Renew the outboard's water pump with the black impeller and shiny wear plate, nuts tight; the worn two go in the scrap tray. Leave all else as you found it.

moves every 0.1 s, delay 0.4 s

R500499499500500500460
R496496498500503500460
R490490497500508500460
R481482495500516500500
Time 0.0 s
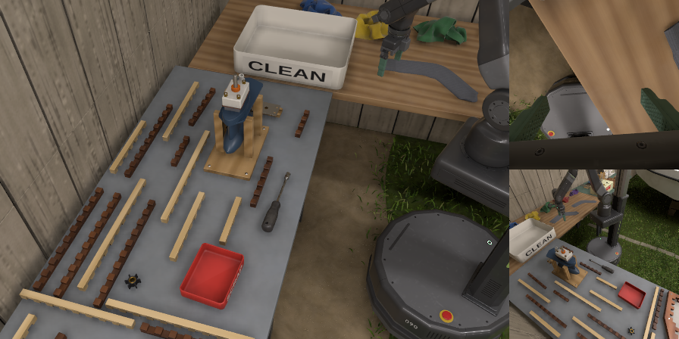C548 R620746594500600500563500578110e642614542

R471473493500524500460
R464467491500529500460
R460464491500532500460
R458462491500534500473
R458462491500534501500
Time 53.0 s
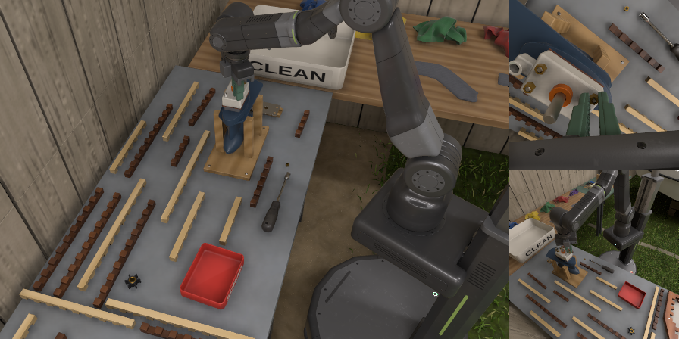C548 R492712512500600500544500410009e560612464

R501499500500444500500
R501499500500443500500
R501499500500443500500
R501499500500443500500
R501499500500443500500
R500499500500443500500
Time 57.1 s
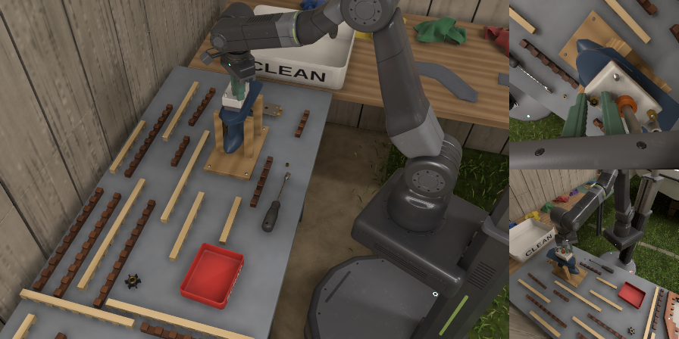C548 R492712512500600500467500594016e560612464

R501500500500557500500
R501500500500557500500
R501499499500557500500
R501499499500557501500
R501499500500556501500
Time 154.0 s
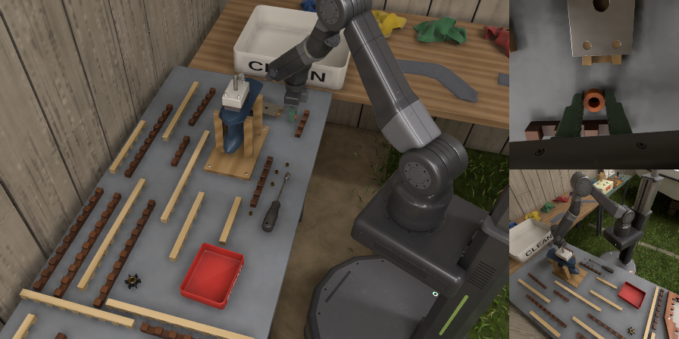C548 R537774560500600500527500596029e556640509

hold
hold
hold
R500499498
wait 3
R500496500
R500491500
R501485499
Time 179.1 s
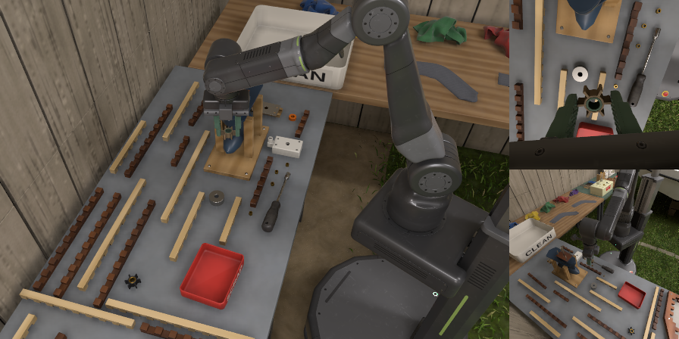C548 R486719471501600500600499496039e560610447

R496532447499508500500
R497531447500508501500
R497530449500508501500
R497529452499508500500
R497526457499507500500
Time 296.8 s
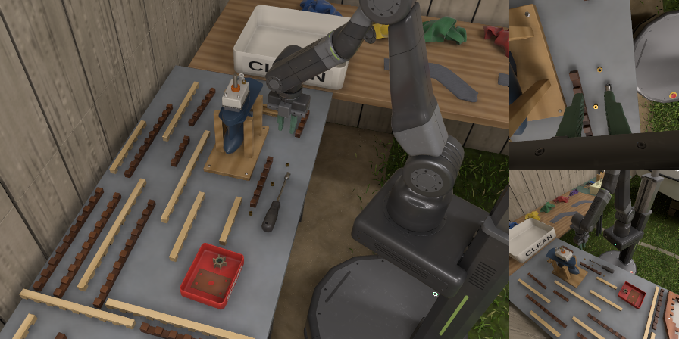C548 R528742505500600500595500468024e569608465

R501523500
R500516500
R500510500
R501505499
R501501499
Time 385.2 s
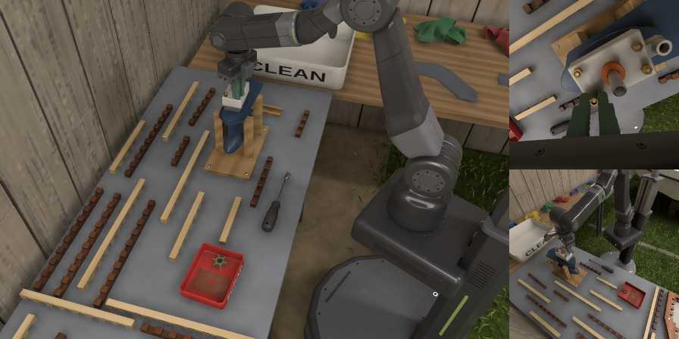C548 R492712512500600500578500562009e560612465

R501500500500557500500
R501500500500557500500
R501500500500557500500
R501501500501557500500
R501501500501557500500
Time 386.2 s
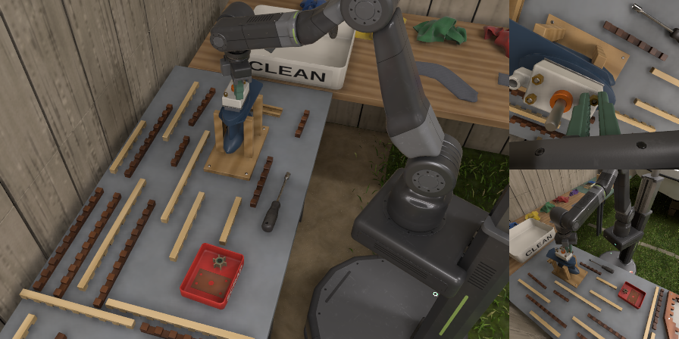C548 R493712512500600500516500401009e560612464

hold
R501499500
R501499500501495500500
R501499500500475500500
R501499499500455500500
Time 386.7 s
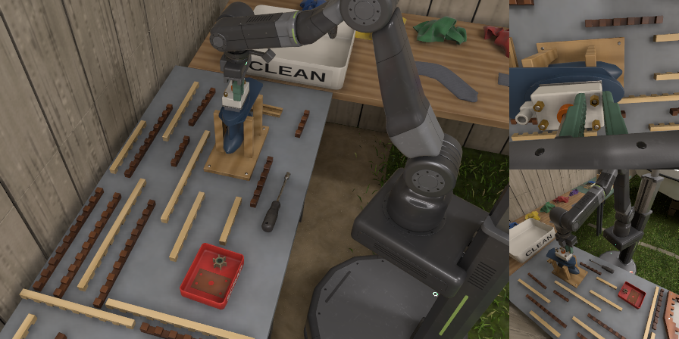C548 R492712512500600500476500403016e560612465

R501500500500445501500
R501499499500443501500
R501499500500443500500
R501500500500443500500
R501500500500443500500
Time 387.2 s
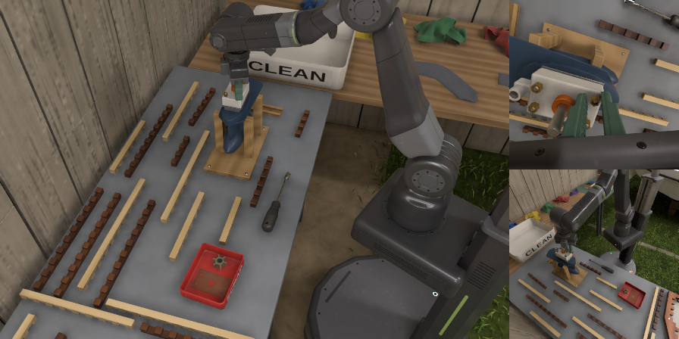C548 R492712512500600500533500406016e560612464

R501499499500444500500
R501499499500444500500
R501499500500443500500
R501499500500443500500
R501500500500443500500
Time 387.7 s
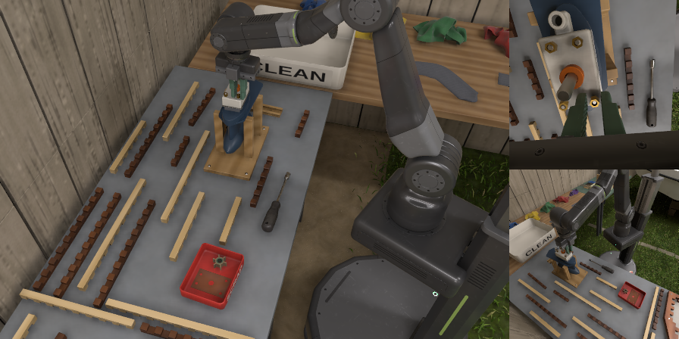C548 R492712512500600500599500486016e560612464

R501500500500443500500
R501499500500443500500
R501499499500443500500
R501499499500443500500
R501499500500443500500
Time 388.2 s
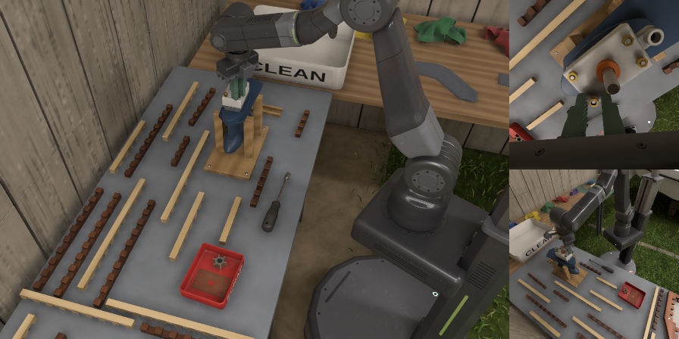C548 R492713512500600500567500575016e560612464

R501499500500444500500
R501499500500444500500
R501499500500443500500
R501500500500443500500
R501500499500443501500
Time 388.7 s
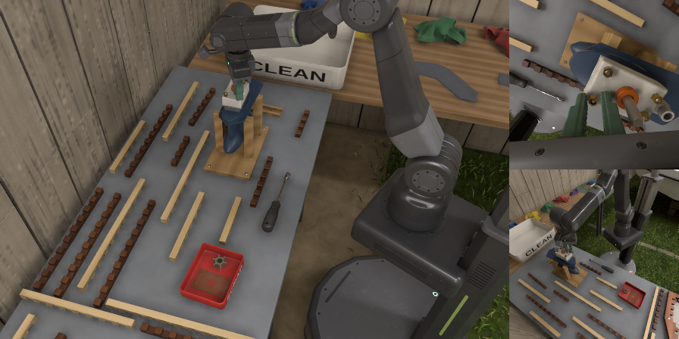C548 R492712512500600500455500589016e560612465

R501499499500443501500
R501499500500447500484
R501499500500467500500
hold
hold
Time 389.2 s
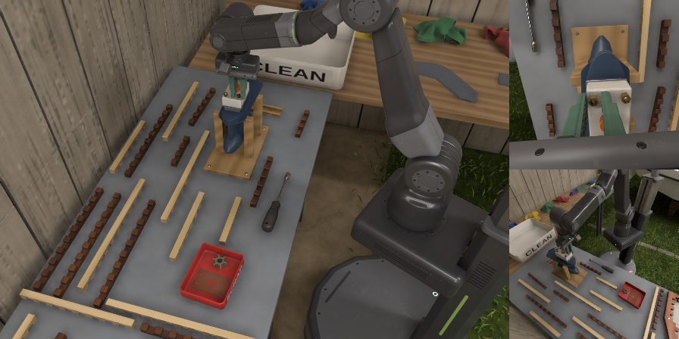C548 R492712512500600500400500501016e560612464

hold
R501499500500500500500
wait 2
R501499500500524500500
R501499500500549500500
R501499499500556500500
R501499499500556500500
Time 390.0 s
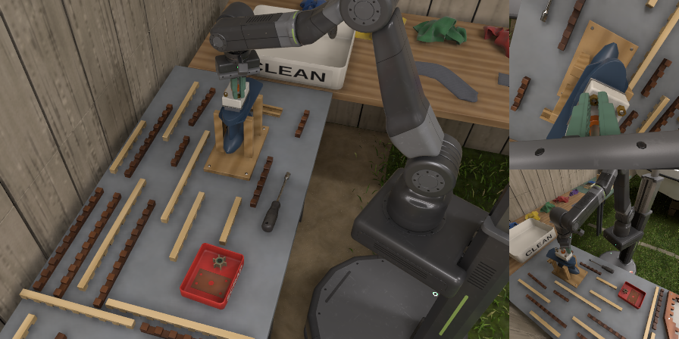C548 R492712512500600500404500472009e560612465

R501499500500557500500
R501499500500557500500
R500499500500557500500
R500499500500557500500
R500499500500557500500
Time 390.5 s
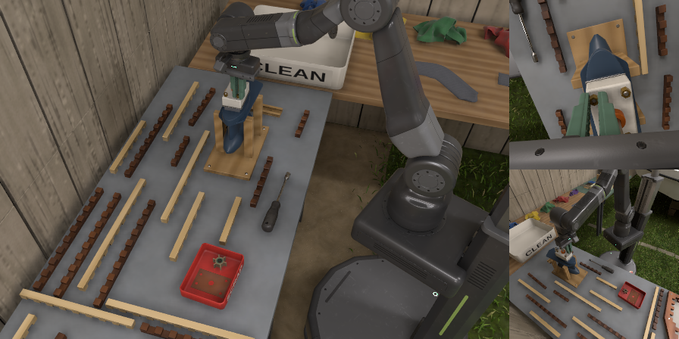C548 R493712512500600500419500558009e560612464

R500499500500557500500
R500499500500557500500
R500499501500557500500
R500499501500556500500
R500499501501556500500
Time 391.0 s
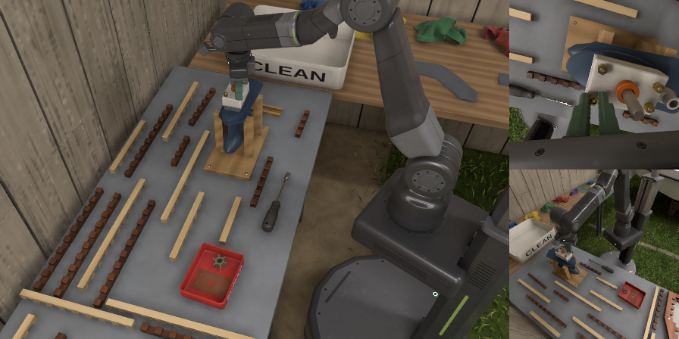C548 R493713512500600500515500599009e560612464

R500499501501557500500
R501499501500557500500
R501499501500557500500
R501499501501557500500
R501499501501557500500
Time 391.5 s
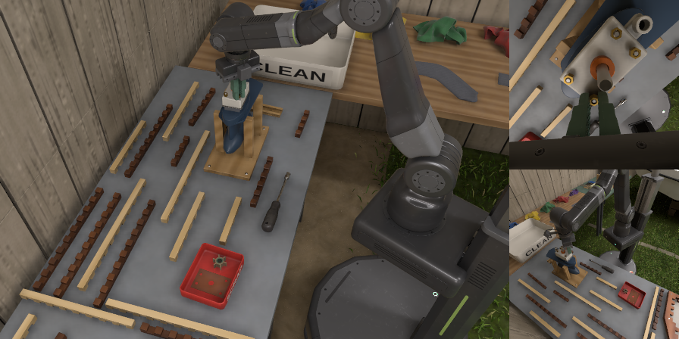C548 R493713512500600500590500543009e560612464

R501499501501557500500
R501499501501557500500
R502499501500557500500
R502499501500557500500
R502499501501552500510
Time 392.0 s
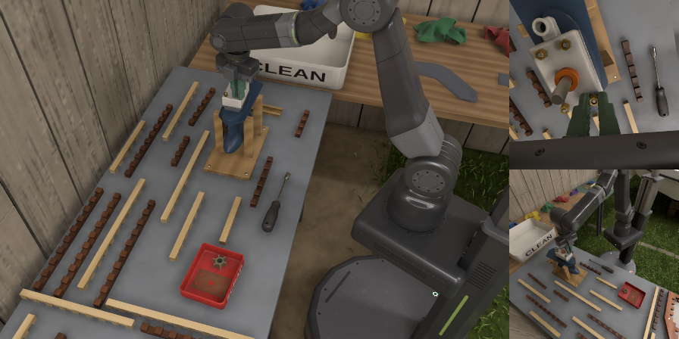C548 R492713512500600500580500440009e560612464

R502499500501532500507
R502499500500511500500
hold
R501500500500496500500
R501500500500476500500
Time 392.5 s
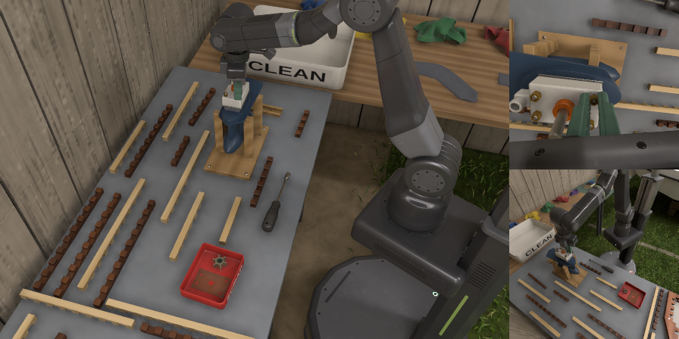C548 R492713512500600500480500402009e560612464

R501499500500454500500
R501499500500445500500
R501499499500443500500
R501499499500443500500
R501499500500443500500
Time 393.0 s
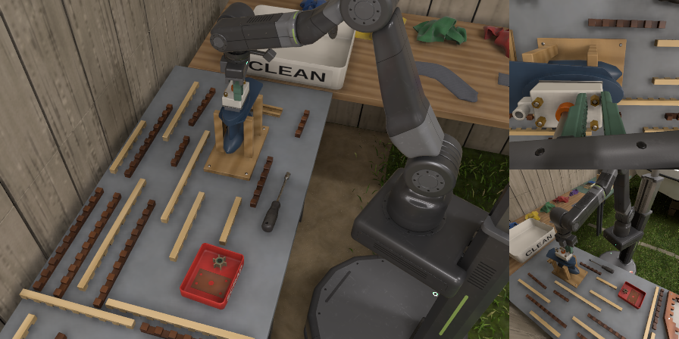C548 R492713512500600500502500400016e560612465

R501500500500443500500
R501500500500443500500
R501499499500443500500
R501499499500444500500
R501499500500444500500
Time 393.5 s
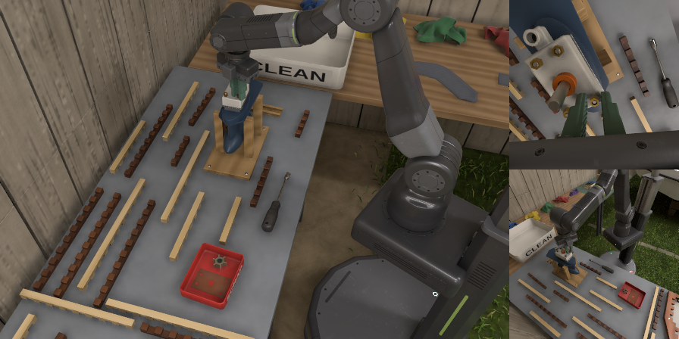C548 R492713512500600500584500446016e560612464

R501499500500443500500
R501499500500443500500
R501499500500443500500
R501499500500443500500
R501500499500443500500
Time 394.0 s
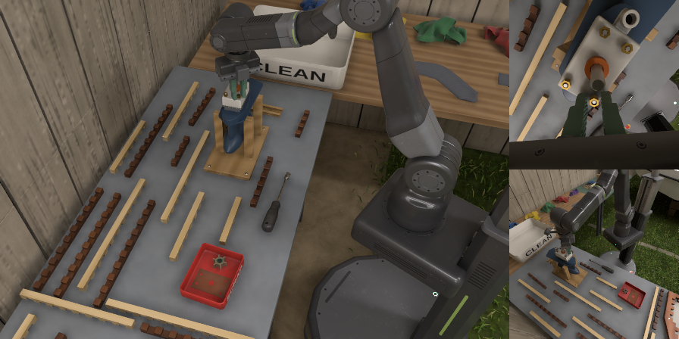C548 R492713512500600500581500558016e560612464

R501500499500443500500
R501499500500443500500
R501499500500443500500
R501499500500443500500
R501499500500444500500
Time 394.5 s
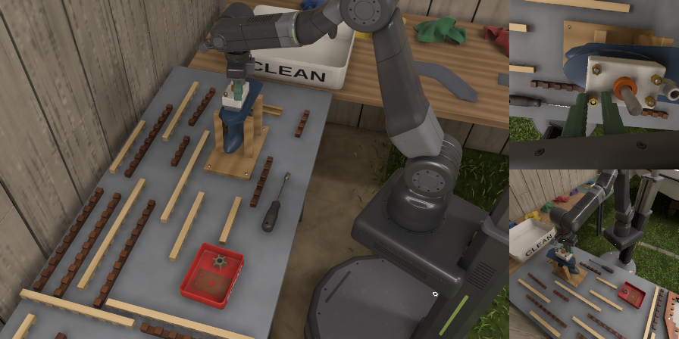C548 R492713512500600500486500599016e560612464

R501499500500444500500
R501500499500443500500
R501500499500447500484
R501499500500467500500
hold
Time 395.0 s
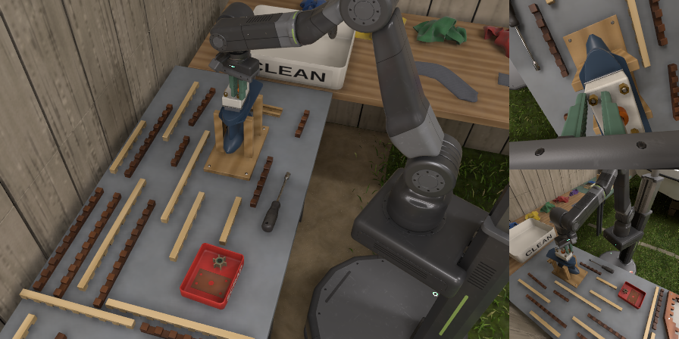C548 R492713512500600500406500533016e560612465

hold
hold
hold
hold
hold
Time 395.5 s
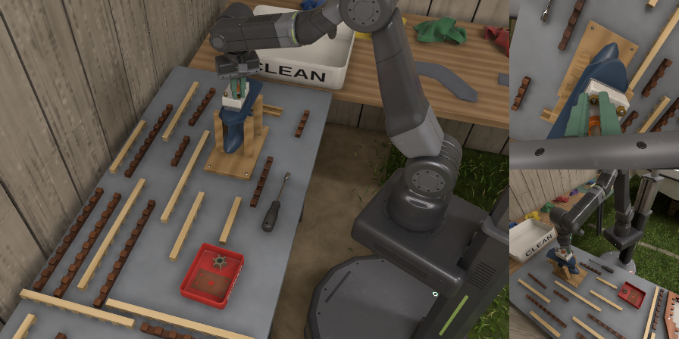C548 R492713512500600500404500472009e560612465

R501499499500524500500
R501499499500548500500
R501499499500556500500
R501499500500556500500
R501499500500557500500
R501499500500557500500
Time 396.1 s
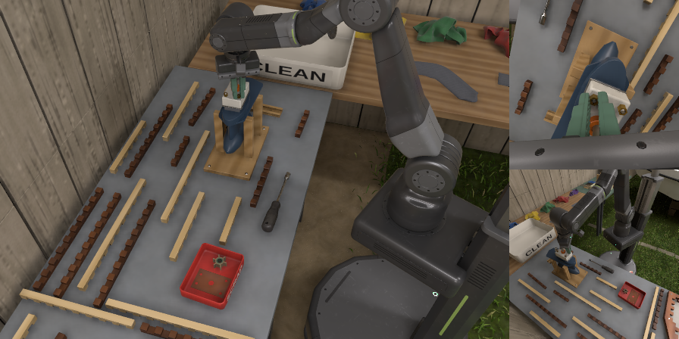C548 R492713512500600500401500487009e560612465

R500499500501557500500
R500499500501557500500
R500499500500557500500
R500499500500557501500
R500499500500556500500
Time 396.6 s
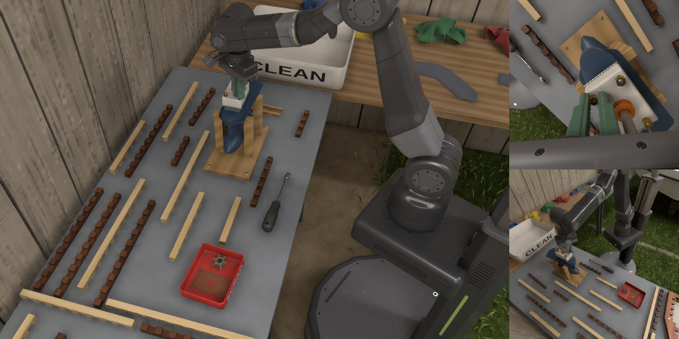C548 R493713512500600500451500587009e560612465

R500499501500556500500
R500499501501557500500
R500499501501557500500
R500499501501557500500
R501499501501557500500
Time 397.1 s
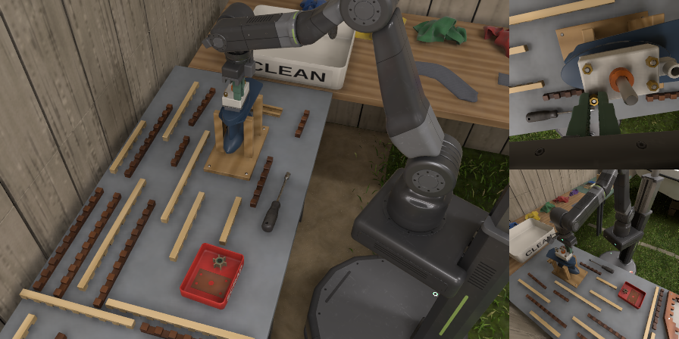C548 R493713512501600499555500584009e560613465

R501499501501557500500
R501499501501557500500
R501499501501557500500
R501499501501557500500
R501499501501557500500
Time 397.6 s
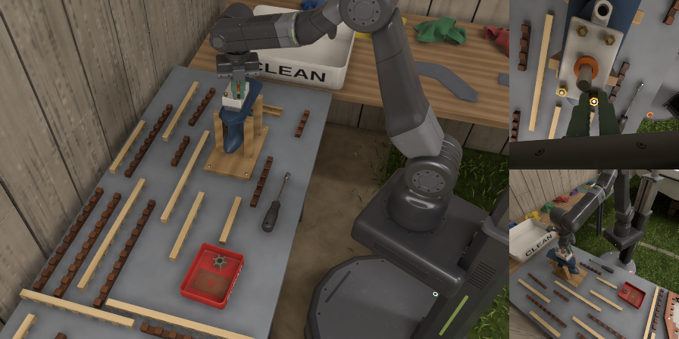C548 R492713512500600499599499490009e560613465

R502499501501557500500
R502499501501557500500
R502499501501553500510
R502499500500532500507
R502499500500511500500
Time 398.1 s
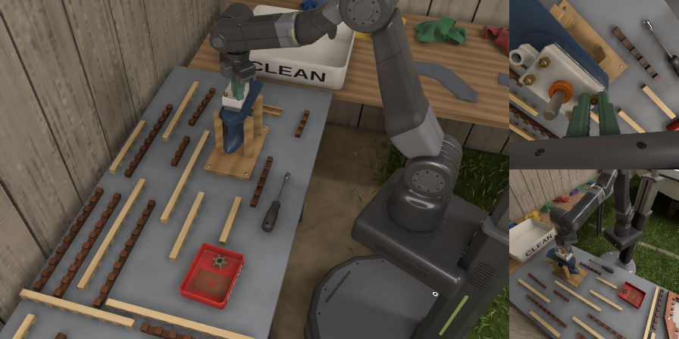C548 R492713512500600500537500407009e560612465

hold
R501499500500496500500
R501500500500475500500
R501500500500454500500
R501499500500445500500
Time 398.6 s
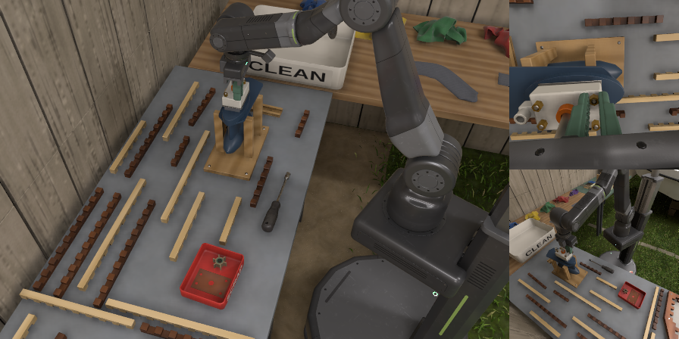C548 R492713512500600500476500403019e560612465

R501499499500443500500
R501499499500443500500
R501499500500443500500
R501499500500443500500
R501500500500443500500
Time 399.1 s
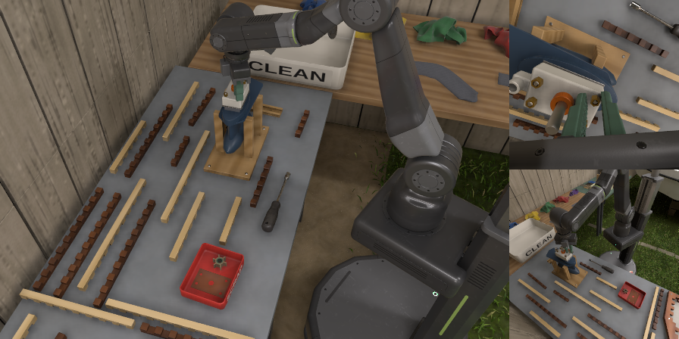C548 R492713513500600500543500410016e560612465

R501500499500443501500
R501499499500444500500
R501499500500444500500
R501500500500443500500
R501499500500443500500
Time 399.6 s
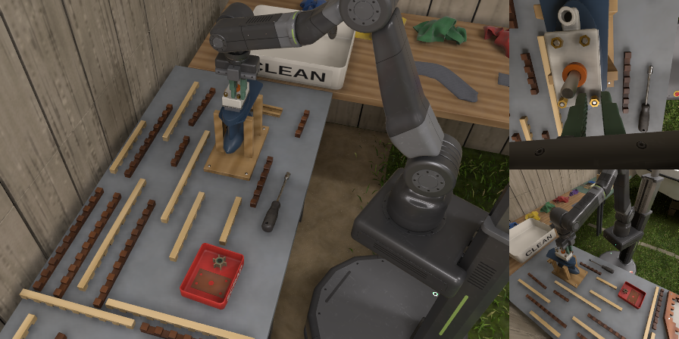C548 R492713512500600500599500486016e560612465

R501499499500443500500
R501499500500443500500
R501499500500443500500
R501499500500443500500
R501500500500443500500
